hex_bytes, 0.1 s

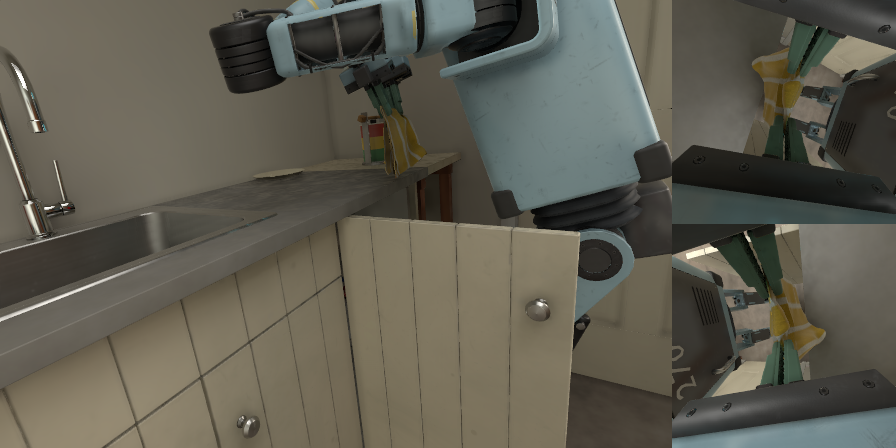R 158 -23 933, 13 95 -30, -85 26 46, 3. L 119 -23 862, 37 91 17, 86 -26 -45, 5. Base. Camera 1064, -3 26 96, 99 12 0

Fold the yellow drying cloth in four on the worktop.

7F5798821802805895FFF7EB83181A79D7E5870FFF800800800
